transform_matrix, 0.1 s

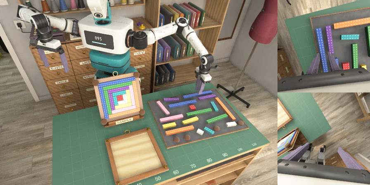R 424 -116 344, 0 0 -100, 0 -100 0, 128. L -18 663 57, 1 1 -100, 81 59 1, 34. Base. Camera 1050 636 939, -68 -28 -68, -37 93 0
right matrix: 1.000 -0.002 0.000 0.424 -0.002 -1.000 0.000 -0.116 0.000 0.000 -1.000 0.344; gripper: 0.128
left matrix: -0.587 0.809 0.007 -0.018 0.809 0.587 0.006 0.663 0.001 0.009 -1.000 0.057; gripper: 0.034
base: 0.000 0.000 0.000

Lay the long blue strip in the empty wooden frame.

right matrix: 1.000 -0.002 0.001 0.425 -0.002 -1.000 0.002 -0.116 0.001 -0.002 -1.000 0.344
left matrix: -0.587 0.809 0.004 -0.017 0.809 0.587 0.007 0.663 0.003 0.007 -1.000 0.057
base: 0.000 0.000 0.015
